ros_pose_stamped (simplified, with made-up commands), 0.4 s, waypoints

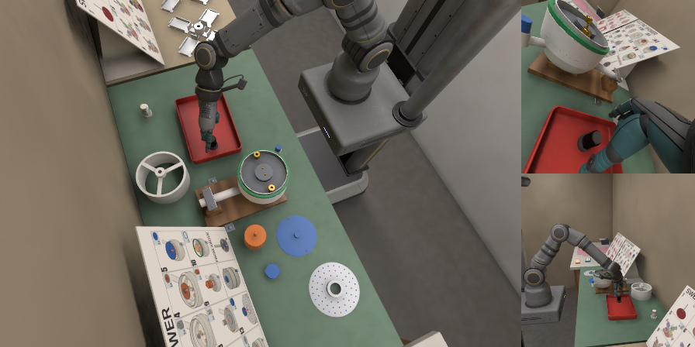R 509 30 68, 0 0 -100, 57 82 0, 57, tips 13 -9 104, 13 85 105, 5 37 62. Base. Camera 575 450 804, -19 -33 -92, -93 37 5
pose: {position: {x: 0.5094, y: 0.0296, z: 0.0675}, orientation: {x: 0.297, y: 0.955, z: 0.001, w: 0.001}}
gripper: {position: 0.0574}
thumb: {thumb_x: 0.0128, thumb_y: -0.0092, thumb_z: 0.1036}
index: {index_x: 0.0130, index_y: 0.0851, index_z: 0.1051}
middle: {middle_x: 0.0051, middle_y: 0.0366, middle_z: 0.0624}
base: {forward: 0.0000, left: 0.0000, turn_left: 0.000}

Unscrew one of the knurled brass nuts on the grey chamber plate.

pose: {position: {x: 0.4966, y: 0.0492, z: 0.1121}, orientation: {x: 0.275, y: 0.961, z: 0.038, w: 0.000}}
gripper: {position: 0.0317}
thumb: {thumb_x: 0.0129, thumb_y: 0.0102, thumb_z: 0.1047}
index: {index_x: 0.0130, index_y: 0.0685, index_z: 0.1052}
middle: {middle_x: 0.0051, middle_y: 0.0365, middle_z: 0.0623}
base: {forward: 0.0000, left: -0.0002, turn_left: 0.000}
